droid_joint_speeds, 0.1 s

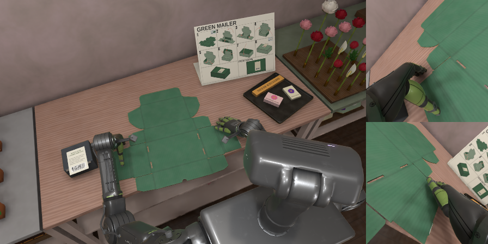R joints 18 23 -25 113 13 -85 27, 478 -169 811, -1 -2 -100, 100 8 -1, 28, tips 56 104 74, 26 140 101, 4 154 102, -18 145 97, -39 120 89. L joints 38 29 -14 81 35 -84 -2, 575 311 843, -15 2 -99, -97 18 15, 96, tips 15 12 123, 21 -106 124, 4 -106 125, -13 -107 122, -28 -104 102. Torso joints 408. Base. Camera -68 207 1806, 58 -17 -80, -35 -93 -6

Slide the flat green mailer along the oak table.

[0.00, 0.00, 0.00, -0.01, 0.00, 0.00, 0.00, 0.71, -0.016, 0.005, -0.002, 0.000, 0.000, 0.000, 0.000, 0.000, 0.000, 0.000, 0.000, 0.000, 0.000, 0.000, 0.000, 0.00, 0.00, 0.00, -0.01, 0.00, 0.00, 0.00, 0.00, 0.000, 0.000, 0.000, 0.000, 0.000, 0.000, 0.000, 0.000, 0.000, 0.000, 0.000, 0.000, 0.000, 0.000, 0.000, 0.000, 0.000, 0.000, 0.00]
